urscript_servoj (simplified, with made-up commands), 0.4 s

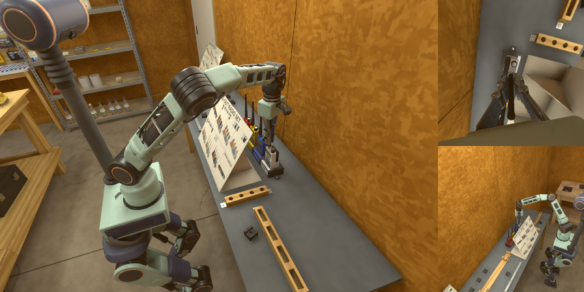R joints -147 -42 -119 84 -38 76 94, 567 47 1016, 0 -1 -100, -88 -47 0, 13. Torso joints 330. Base. Camera 184 -639 1590, 19 77 -61, 95 -30 -9
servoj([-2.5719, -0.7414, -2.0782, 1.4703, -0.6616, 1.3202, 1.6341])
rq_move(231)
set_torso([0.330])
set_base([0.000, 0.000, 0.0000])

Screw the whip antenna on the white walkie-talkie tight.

servoj([-2.5960, -0.7223, -2.1258, 1.4607, -0.6111, 1.3080, 2.5393])
rq_move(255)
set_torso([0.329])
set_base([0.000, 0.000, 0.0002])
